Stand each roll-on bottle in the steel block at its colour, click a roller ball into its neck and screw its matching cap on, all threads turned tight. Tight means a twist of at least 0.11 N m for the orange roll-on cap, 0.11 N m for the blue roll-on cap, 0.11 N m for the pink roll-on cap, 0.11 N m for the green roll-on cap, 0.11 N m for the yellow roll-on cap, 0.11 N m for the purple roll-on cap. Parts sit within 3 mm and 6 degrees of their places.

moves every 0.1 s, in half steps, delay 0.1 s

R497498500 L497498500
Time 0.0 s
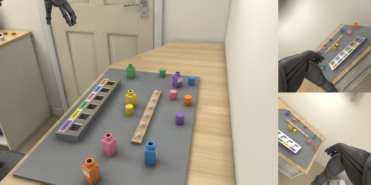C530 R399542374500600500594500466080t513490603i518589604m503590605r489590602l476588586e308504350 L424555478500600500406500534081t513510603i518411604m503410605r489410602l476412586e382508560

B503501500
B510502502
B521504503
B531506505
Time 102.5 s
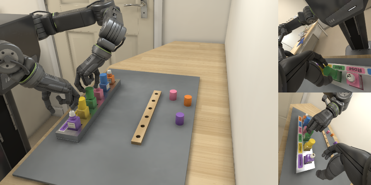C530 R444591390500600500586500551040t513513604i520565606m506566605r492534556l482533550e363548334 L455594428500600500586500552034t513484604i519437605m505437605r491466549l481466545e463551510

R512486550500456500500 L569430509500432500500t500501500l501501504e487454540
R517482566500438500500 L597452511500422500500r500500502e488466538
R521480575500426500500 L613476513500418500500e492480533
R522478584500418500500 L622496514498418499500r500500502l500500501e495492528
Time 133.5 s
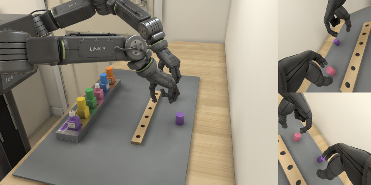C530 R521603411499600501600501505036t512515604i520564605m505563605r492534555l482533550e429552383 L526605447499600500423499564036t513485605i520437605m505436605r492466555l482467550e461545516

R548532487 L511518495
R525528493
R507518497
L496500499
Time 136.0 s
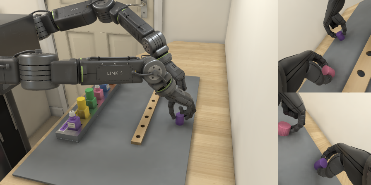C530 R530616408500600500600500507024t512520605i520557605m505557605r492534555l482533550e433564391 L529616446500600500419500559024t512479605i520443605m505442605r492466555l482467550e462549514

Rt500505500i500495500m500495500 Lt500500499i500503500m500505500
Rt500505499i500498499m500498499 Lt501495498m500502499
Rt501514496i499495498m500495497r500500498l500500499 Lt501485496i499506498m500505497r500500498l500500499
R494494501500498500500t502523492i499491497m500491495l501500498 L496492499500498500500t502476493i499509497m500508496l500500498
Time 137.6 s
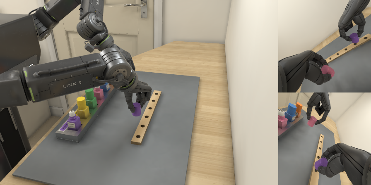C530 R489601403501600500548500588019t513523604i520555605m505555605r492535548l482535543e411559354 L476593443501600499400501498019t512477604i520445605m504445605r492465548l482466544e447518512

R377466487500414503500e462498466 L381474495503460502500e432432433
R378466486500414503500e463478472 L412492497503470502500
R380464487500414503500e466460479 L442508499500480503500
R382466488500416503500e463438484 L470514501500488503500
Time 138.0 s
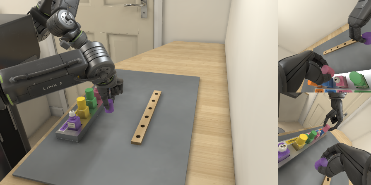C530 R469596401501600500501500600019t513523604i520555605m505555605r492535548l482535543e404557348 L460590442501600500402501478019t512477604i520445605m504445605r492465547l482465543e438509503

R385468490500418503500e462404498
R396472491500428503500e465386512
R411478491500440503500e468384524
R432488492500456503500e476410524
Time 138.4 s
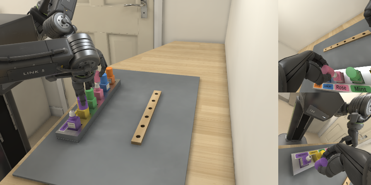C530 R452591400501600500459500591019t513523604i520555605m505555605r492535548l482535543e397540348 L459592442500600500403500476019t512477604i520445605m504445605r492465547l482465543e438509502

R456500494499472502500e486448517
R475506497499484502500 L499500502
R488506499
hold
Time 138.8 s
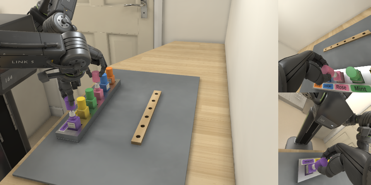C530 R446592399500600500447500585019t513523604i520555605m505555605r492535548l482535543e395534350 L459592442500600500403500476019t512477604i520445605m504445605r492465547l482465543e438509502

hold
hold
Lt501478492r500499499l500499499
hold
R500498503
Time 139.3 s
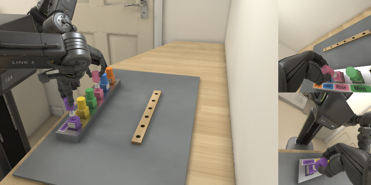C530 R446592399500600500447500585019t513523604i520555605m505555605r492535548l482535543e395534350 L458592442500600500403500476019t512477604i520445605m504445605r492464547l482465543e438509502

hold
L498498503
hold
R499500502
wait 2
R498508503 L499510502
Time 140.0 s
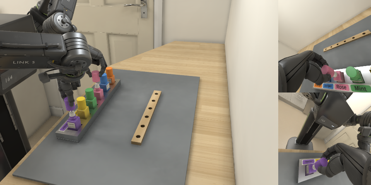C530 R446592399500600500447500585019t513523604i520555605m505555605r492535548l482535543e396534350 L458592442500600500403500476019t512477604i520445605m504445605r492464547l482464542e437509502

R499518504 L498522503
R499532504 L498534503
R499540502 L499540502
R499536502e510512500 L500538503
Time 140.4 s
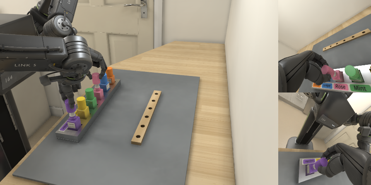C530 R446595399500600500447500585019t513523604i520555605m505555605r492535548l482535543e397536350 L458596442500600500403500476019t512477604i520445605m504445605r492464547l482464542e439511500

R499528502500508500500e503512495 L499528502498508499500
R498516503500546500500e472526471 L498516503498546499500
R498506503500590500500e435552443 L498506503500592500500e535528586
R497502500500624500500e409558432 L498502503500624500500
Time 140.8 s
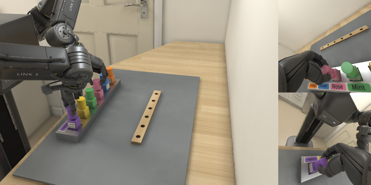C530 R446600399500600500459500591019t512523604i520555605m505555605r492535548l482535543e393540346 L458600442500600500401500489019t512477604i519445605m504445605r492464547l482464542e442513503

R500502500500640500500e400546440 L500502503500640500500
R500502500501646498500 L499502504498644499500
R499502502501644498500e415508472 L499502504498644499500e521562624
R499502502502636497500 L499504504498636499500e519564599
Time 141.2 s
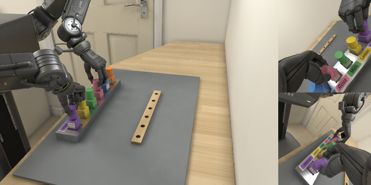C530 R446600399499600498536502593019t511523604i520555605m505555605r492535548l482535543e377544338 L458600442499600501422499563019t512476604i519445605m504445605r492464547l482464542e447520525

R499502502502626497500e463494494 L502502504497628500500e525576576
R498502503501620498500t504523492i499489497m499489497r500501499l500500499e491504496 L503502502497622500500
R499502502501620498500 L504502501497620500500
R500502500501624498500 L503502500497622500500
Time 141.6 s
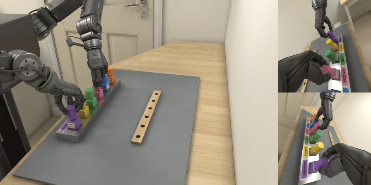C530 R446600399499600499589502546019t511523604i520555605m505555605r492535547l482535543e373544337 L458600443500600502485498599019t512476604i519444605m504445605r492464547l482464542e452534536

R500502500501630496500e569450541 L500502500496630502500
R499502502500638497500e595422566 L499502502498638503500
R499502502498642496500e607384606 L499502502498644503500
R500502500497634498500t503516495i498492498m500492497e598370632 L499502502498636503500t501484495i499509497m500508497e532542408
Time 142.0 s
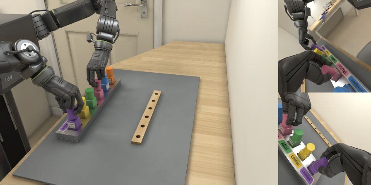C530 R446600399499600501596502473019t512523604i521555605m504555605r492536547l482535542e386533346 L459600442501600501555498583019t512476604i519444605m504445605r492464547l482464542e460550530

R498502499497596498500t501505499i499498499m500497499e565396613 L499502502498596503500t500495499i500503499m500502499
R498500499497540498500t500499500i500501500m500501500 L497500500498540503500t500501500i500499500m500499500
R497500498498468499500t500499500i501502500m500501500e475490494 L497502500500466500500t500501500i500499500m500499500e493490524
R496502499499410502500t501499500i500502500m500502500e435542428 L497500500500410500500t500502500i500498500m500498500
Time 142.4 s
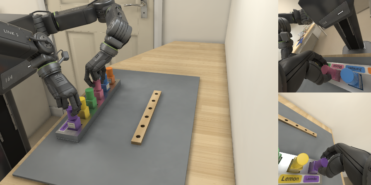C530 R446600399500600500574500432022t511521604i521556605m504556605r492536547l482535542e392520358 L459601442500600500588500548022t512478604i520443605m504443605r492464547l482464542e462552523

R496500502500374500500t501498500i500502500m500502500e411602387 L499498502500374500500t500502500i500498500m500498500
R497498500501362498500t500494500i500506500m500506500r500500501l500500501e405638380 L497496500500362500500t500506500i500495500m500495500r500500501l500500501e457428572
R500498497500366497500t500495500i500505500r500499503l501499504e415640402 L497496500497364500500t500505500i500495500m501495500r500501503l500501503
R499498494500372497500t501497500i499503500r500498506l500499503 L496496499497372500500m501497500r500502506l501502505
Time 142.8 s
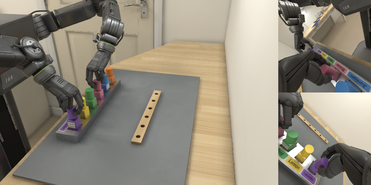C530 R446601400498600500600502494031t512517604i521561605m504561605r492536547l481535543e378538340 L459601443501600502536498593031t512482604i520439605m504439605r492464547l481465543e456541535

R501498496502382497500i499501500m501501500l501499505 L496496502494384501500i500499500r500500504l501502505e433354470
R501496498502392497500r500500503l500499503e479550481 L495496504497394500500i500501500r500500502e440376453
R503496500504398498500r500500503l500499503 L495498504499400502500i500501500r500500502l500501502e469432461
R503498500504392498500r500500502 L496498502499390502500
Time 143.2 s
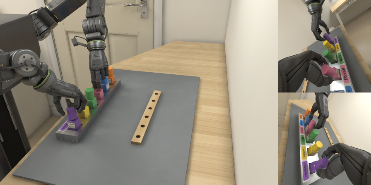C530 R446601399499600499582501558034t513516604i520562605m505563605r492534553l482533548e373548336 L458601443500600501471499596034t512484604i520437605m505437605r492465552l482467548e446522530

R503498502501378498500r500500502 L501498498497376498500l500500501
R502498504501364498500l501500501 L504496498498362496500r500500502l500500501
R499496504503356500500e593512528 L502494497498356496500e495470382
R499498504504360501500 L498496499498362496500e479464369
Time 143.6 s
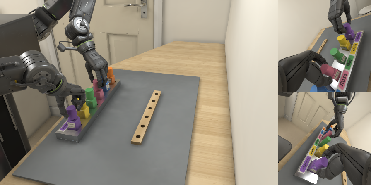C530 R446601399499600498515502599034t513516604i520563605m505563605r492534555l482533550e383552338 L459601443499600501410498544034t512484604i520437605m505437605r492466555l482467550e446518518

R499498504504370501500e596484548 L497498500500370497500
R498498506503390500500t500504500i500497500m500496500e582448557 L494498501500390497500t500496500i500503500m500504500
R498498503501428498500t500505500i500496500m500495500e553442547 L494498501501428498500t500495500i500504500m500505500
Ri500495500m500494500 L496498502i500504500m500505500
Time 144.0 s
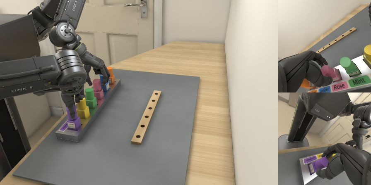C530 R446601399500600501451499587028t513519604i520560605m505560606r492534555l483533550e397547345 L459601442500600500402500481029t512481604i520440605m505440605r492466555l482467550e443514501

R499496502498490499500t500504500i500496500m500494500 Lt500496500i500504500m500505500
Rt500504500i500496500m500494500 Lt500496500i500504500m500505500
R499498502t500499500i500495500m500497500 Lt500501500i500504500m500505500
R499500502500514500500t500501500i500499500m500498499 L499500502500514500500t501495499i500502500m500502499
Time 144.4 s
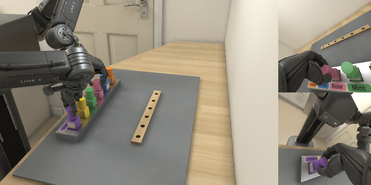C530 R446600399500600500447500585022t513521605i520556605m506555606r492534555l483533550e397544347 L458601442500600500403500476023t512479605i520443605m505445606r492466555l482467550e443514499

R497500500500556500500t501512497i499497499m500494497r500500499l500500499 L499500502500556500500t502485496i499505498m500505497r500500498l500499498e508502545
R497500500500600500500t502522494i499493498m499491496r500500497l500500498 L499500502499600502500t502476492i499509497m500508496l501500498
R497500500500630500500t503525491i498490497m499488495 L498500503499630502500t502477492i499510497m500509496r500500498l501500498e520518619
R497500500500642500500t503523492l501500498e399508456 L498500503500640500500t501477492i498511497m500510496r500500498l501500498
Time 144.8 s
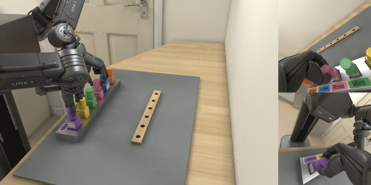C530 R446601399500600500479500598020t512523604i520555605m505555605r492534554l482533549e388544342 L459601442499600500401499511020t513477604i520444605m505446605r492466553l482467548e445515511

R499500502500644500500t503523492i498488496m500487495r500500498l501500498e406514464 L498500503498644499500r499500498e520546629
R497498500501642498500r500500498e421510474 L498500503498642499500t501478492r499500498l500500498e521560617
R499498502502632497500r500500498l500500498 L498500503497632500500i499512496r500500498l500500498
R498498503502622497500e466464503 L502500501497622500500e525570569
